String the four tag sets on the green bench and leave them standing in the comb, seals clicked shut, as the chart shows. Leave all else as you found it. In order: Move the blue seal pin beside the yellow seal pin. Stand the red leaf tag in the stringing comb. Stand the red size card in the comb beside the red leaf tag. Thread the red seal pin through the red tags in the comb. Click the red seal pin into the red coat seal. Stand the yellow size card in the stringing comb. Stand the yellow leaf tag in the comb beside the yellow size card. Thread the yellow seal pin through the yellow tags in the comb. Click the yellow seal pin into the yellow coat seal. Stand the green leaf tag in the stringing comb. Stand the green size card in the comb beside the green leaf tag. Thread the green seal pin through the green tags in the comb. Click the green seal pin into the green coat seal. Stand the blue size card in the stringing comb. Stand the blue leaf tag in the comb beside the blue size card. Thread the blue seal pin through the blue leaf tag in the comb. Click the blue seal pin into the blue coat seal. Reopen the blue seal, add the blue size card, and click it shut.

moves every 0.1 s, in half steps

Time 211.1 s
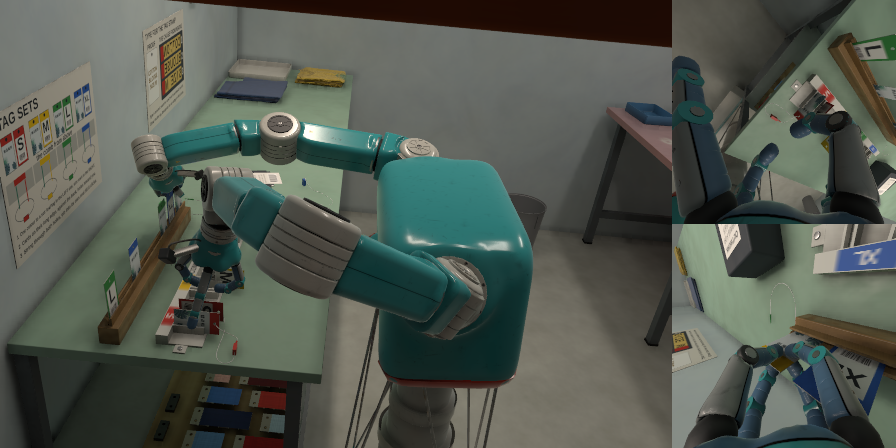C528 R411668604505570571427552454008t500490623i510500624m500512623r490500624e477625588 L457652471481596518402480504022t500518611i596500609m500482611r408500612e500586399

Rt500505500i494500500m500494500r506500500
Ri499500499m500494500r501500499
Rt500502499i496500498m500498499r504500498
Rt500506496i489500494m500492495r510500494
Rt500510494i483500491m500486491r516500491
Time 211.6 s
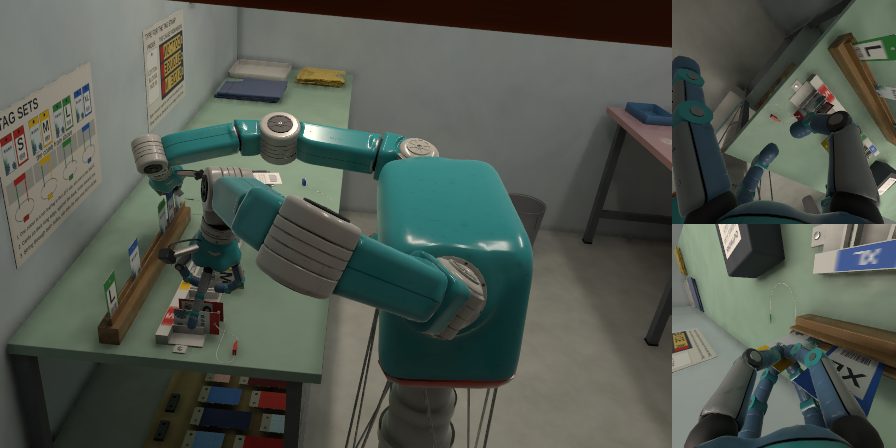C528 R411668604505570571427552454003t500492624i509500624m500508624r491500624e477624588 L457652471481596518402480504022t500518611i596500609m500482611r408500612e500586399

R503494501t500513492i481500488m500483489r519500488
R502482499r518500489
R502468499
R507452497500492496500t500511493
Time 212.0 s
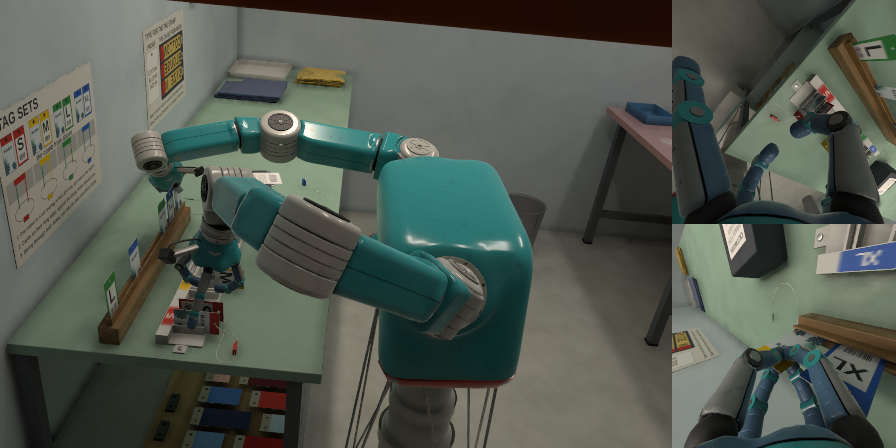C528 R411665604505570571427552454000t500494623i507500623m500507623r493500623e477623588 L457652471481596518402480504022t500518611i596500609m500482611r408500612e500586399

R513446490502482488500
R519462473502462475500 L503496501
R527484456505442461500
R529496446507432454500e511464521
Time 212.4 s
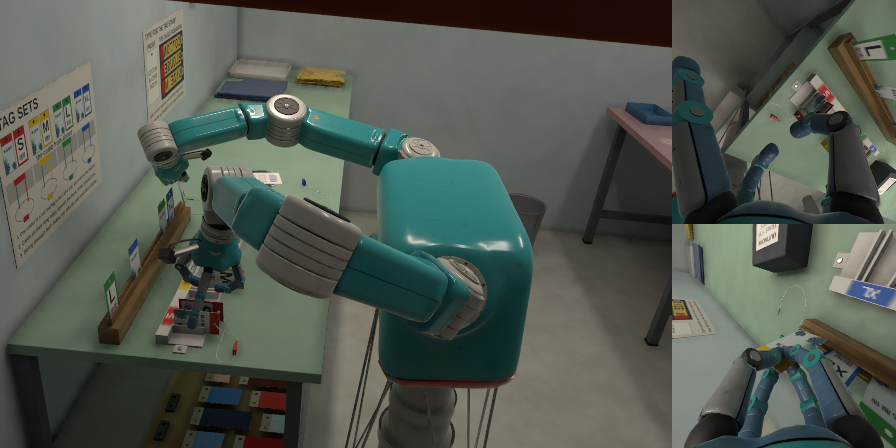C528 R415657598496568574454564439000t500494623i507500623m500507623r493500623e480615594 L457652471481596518402480504022t500518611i596500609m500482611r408500612e500586399

R529502444508430453500e509460507
R529506444510432452500e509460496
R529510444513432453500e509468496
R529512446513432453500e508476499
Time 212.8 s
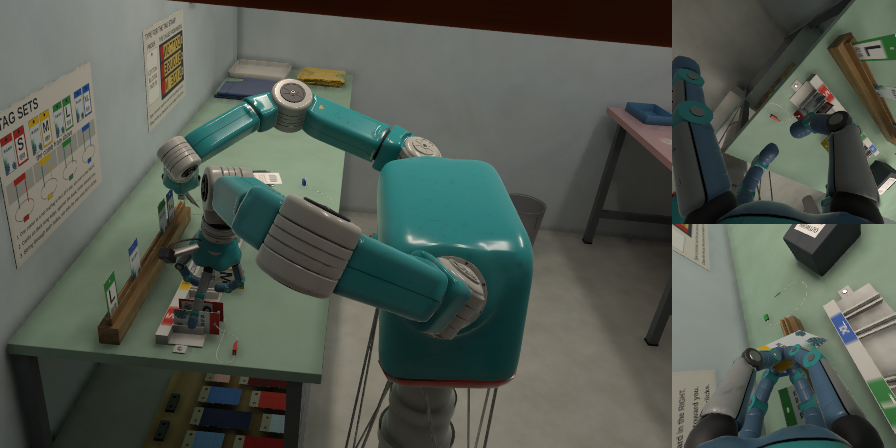C528 R420659586480565574515576437000t500494623i507500623m500507623r493500623e482606594 L457652471481596518402480504022t500518611i596500609m500482611r408500612e500586399

R530512448515434454500
R529512446518432455500
R529512446521432457500
R529512446521432458500
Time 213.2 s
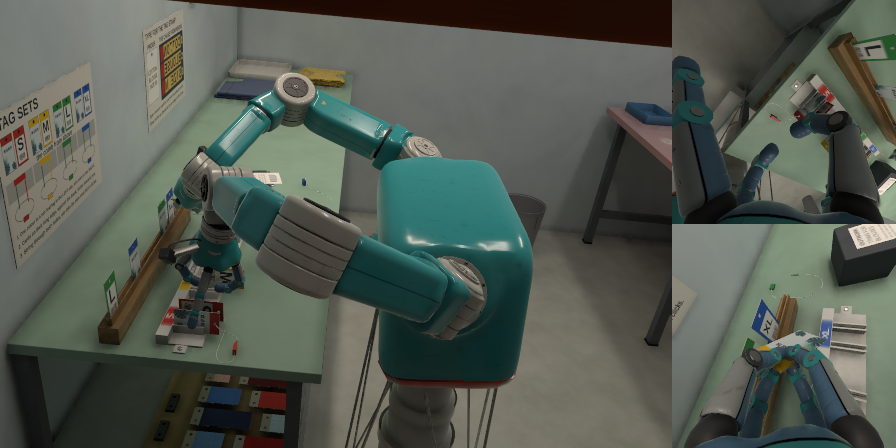C528 R426662574465564569566569470000t500494623i507500623m500507623r493500623e483603593 L457652471481596518402480504022t500518611i596500609m500482611r408500612e500586399

R527512445523432458500
R526512443525432461500
R525510442526432463500
R525510442528432464500
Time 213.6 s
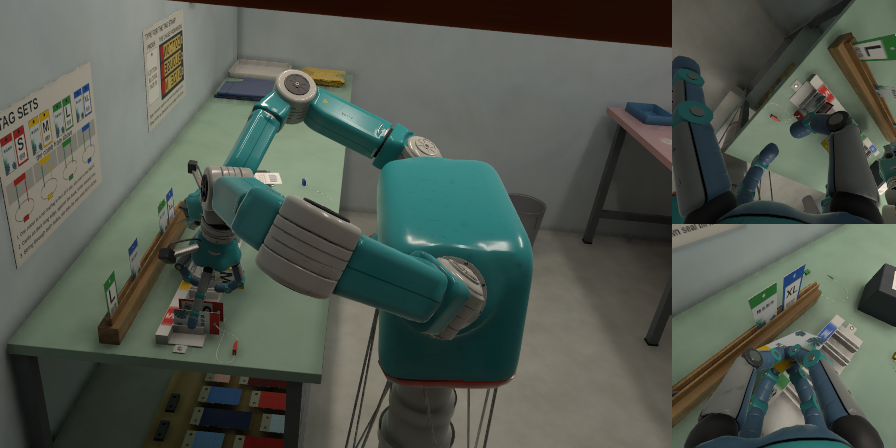C528 R431665563451564560585550516000t500494623i507500623m500507623r493500623e483600590 L457652471481596518402480504022t500518611i596500609m500482611r408500612e500586399

R526510443529430466500
R526510443532430467500
R527508445533430471500i482499489r517499490
R528510447534430473500
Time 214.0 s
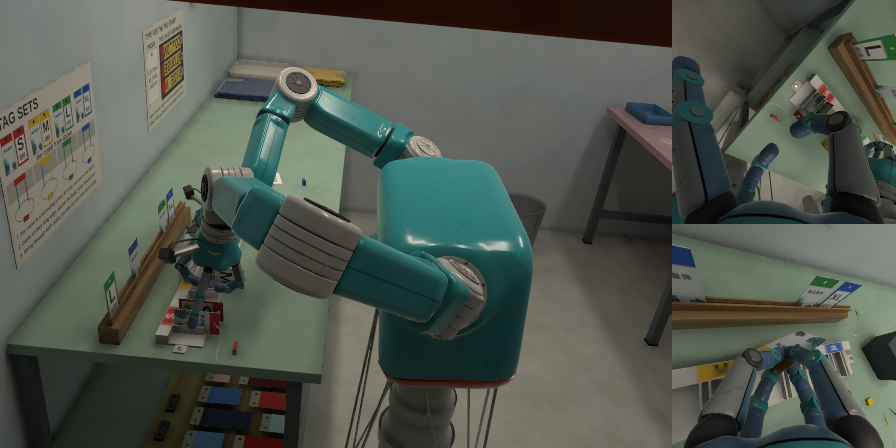C528 R437669548438565544567514573000t500494623i507500623m500507623r493500623e484598586 L457652471481596518402480504022t500518611i596500609m500482611r408500612e500586399

R528512449535430474500
R530512453536430476500
R533514456536430478500
R538516460535430481500
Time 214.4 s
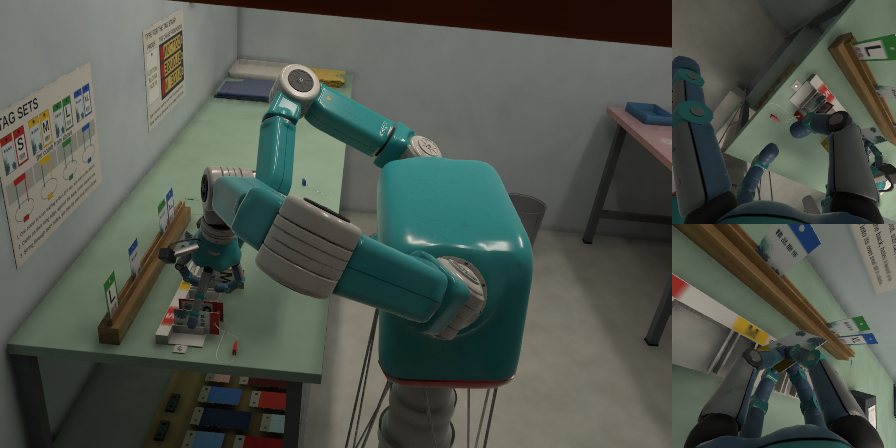C528 R443672537430567526519482596000t500494623i507500624m500507623r493500623e484595582 L457652471481596518402480504022t500518611i596500609m500482611r408500612e500586399

R539518464536432483500
R539520468538432486500e506486482
R538520473536434487500i482499489r517499490e507484482
R533516480528448490500i482499489r516499490
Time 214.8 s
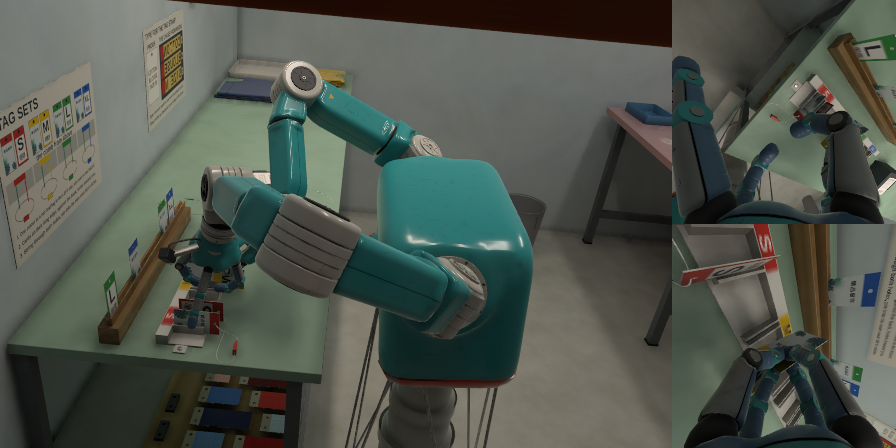C528 R451677530428569511473458587000t500494623i507500624m500507623r493500623e486592579 L457652471481596518402480504022t500518611i596500609m500482611r408500612e500586399

R521510489517466495500i482499489r516499490
R510504493507484497500i482499489r517499490
R504500498502496499500i482499489r517499490
Ri482499489r516499490
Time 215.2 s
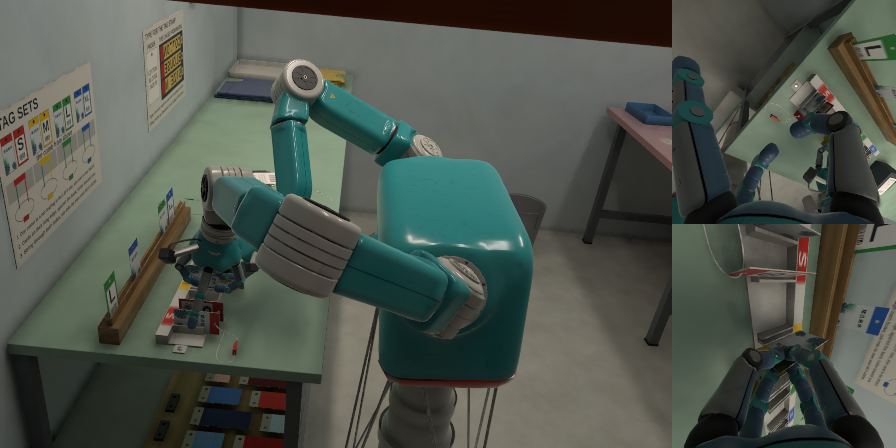C528 R455679527429571503453450573000t500493623i507500624m500507623r493500623e486592578 L457652471481596518402480504022t500518611i596500609m500482611r408500612e500586399

Ri482499489r516499490
R503498501i482499489r516498490
R507500501499500498500i482498489r516498490
R511504500i482498489r516498490
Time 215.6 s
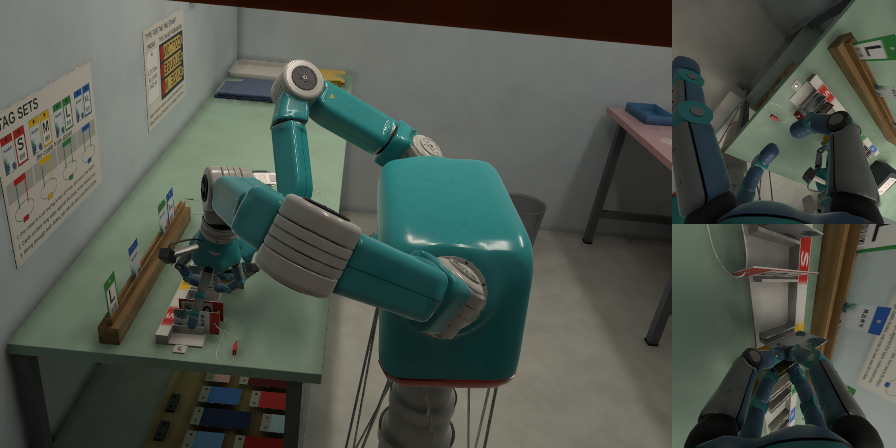C528 R455680528430571503453451573000t500493623i507500624m500507623r493500623e486592578 L457652471481596518402480504022t500518611i596500609m500482611r408500612e500586399

R508510499499502498500i482498489r516498490
R506516500i482498489r516498490
R503518501i482498489r516498490
R503518501i482498489r516498490
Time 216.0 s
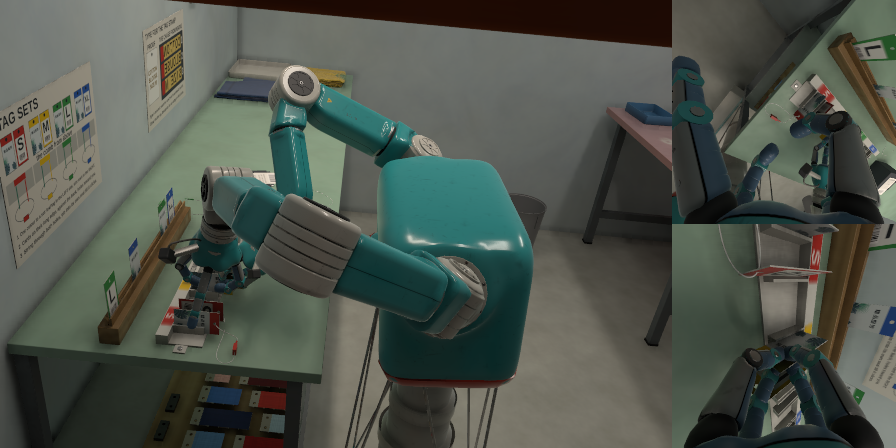C528 R456684528430572503453451574000t500493623i507500624m500507623r493500623e485595577 L457652471481596518402480504022t500518611i596500609m500482611r408500612e500586399

R502516499i482498489r516498490
R502510499i482498489r516498490
R502504499i482498489r516498490
Ri482498489r516498490
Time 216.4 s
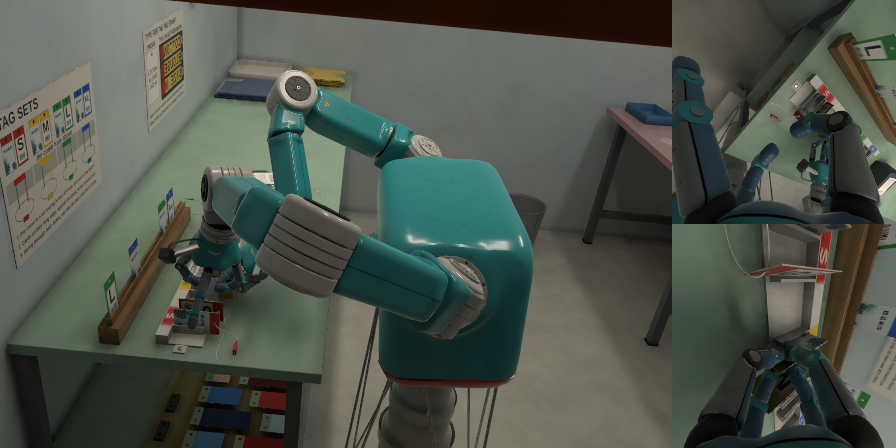C528 R456686528430572503453451574000t500494623i507500624m500507623r493500623e484597576 L457652471481596518402480504022t500518611i596500609m500482611r408500612e500586399

Ri482498489r516498490
Ri482498489r516498490
Rt500509495i486498492m500488493r513498493
Rt500503499i495499498m500496498r504499498
Rt500499500i501500500m500501500r499500500
Rt500498500i502500500m500502500r498500500
Rt500497499i503500499m500503499r497500499
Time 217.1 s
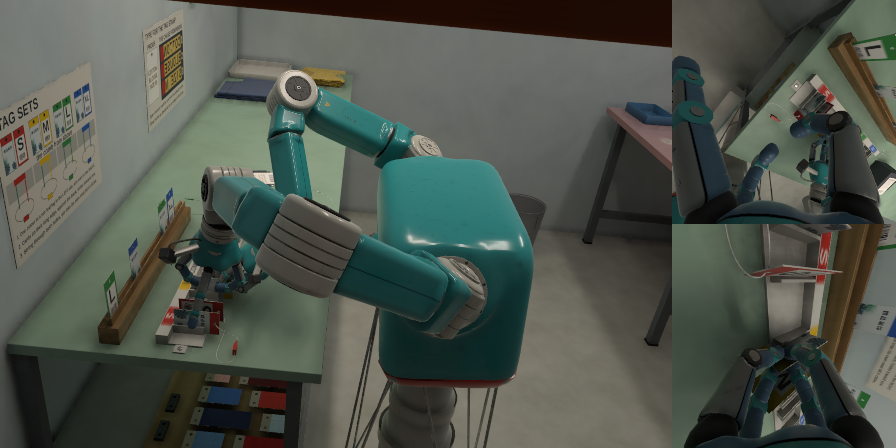C528 R456686528430572503453451574003t500492624i508500624m500509623r492500624e484597576 L457652471481596518402480504022t500518611i596500609m500482611r408500612e500586399

Rt500496499i504500499m500504499r496500499
Rt500489500i512500499m500511500r489500500
Rt500491500i510500500m500509501r490500500
Ri507500500r493500500
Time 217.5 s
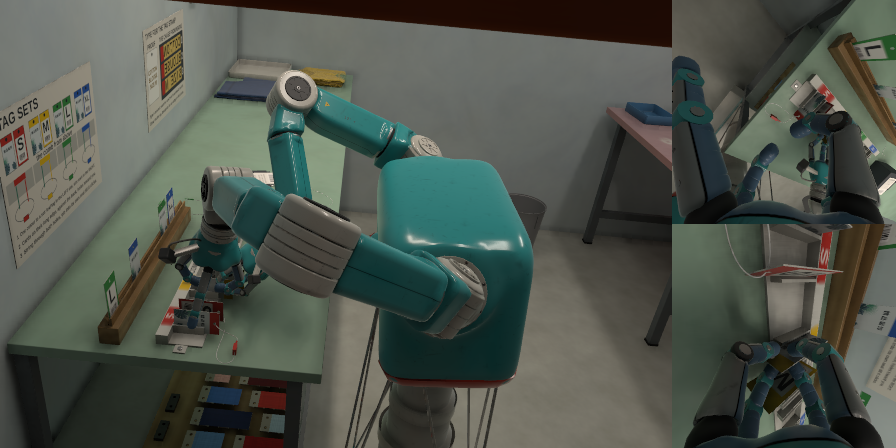C528 R456686528430572503453451574016t500485623i515500623m500515623r486500623e484597576 L457652471481596518402480504022t500518611i596500609m500482611r408500612e500586399

Rm500502500
R502494499
R504482500
R507470501
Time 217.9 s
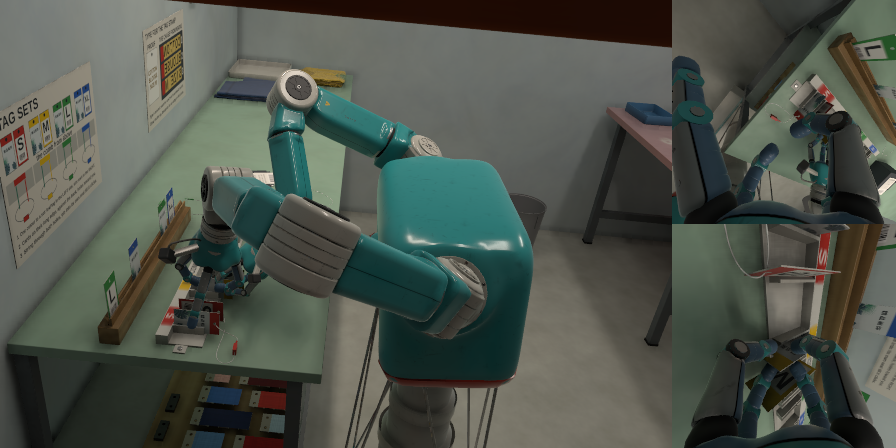C528 R456686527431572503453451574024t500481623i519500623m500518623r481500623e484596577 L457652471481596518402480504022t500518611i596500609m500482611r408500612e500586399

R510462502492510497500
R508460503485524495500
R506464508477540492500e510482518
R504468514472552490500e507488523
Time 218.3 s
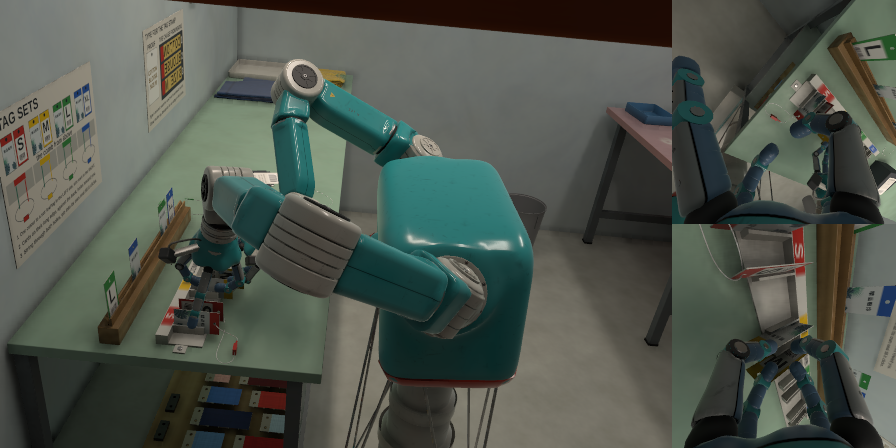C528 R458677529434575507465462586024t500481623i519500623m500518623r481500623e486591580 L457652471481596518402480504022t500518611i596500609m500482611r408500612e500586399

R503466516467560488500r501500500e507492532
R502466521461566486500e507494543
R502464521460570487500
R504464520460570487500
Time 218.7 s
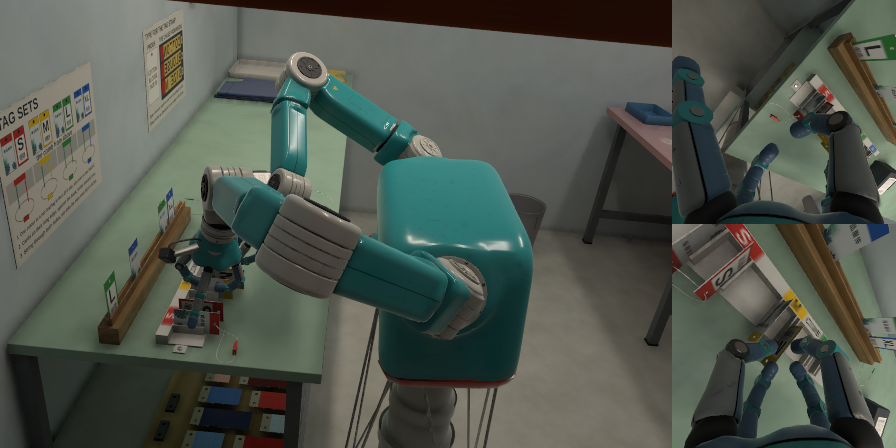C528 R459670533448584513510490599024t500481623i519500623m500518623r481500623e488590589 L457652471481596518402480504022t500518611i596500609m500482611r408500612e500586399

R505462522460570487500
R503462523460570487500
R503464523460570487500e518494549
R503464523460570487500
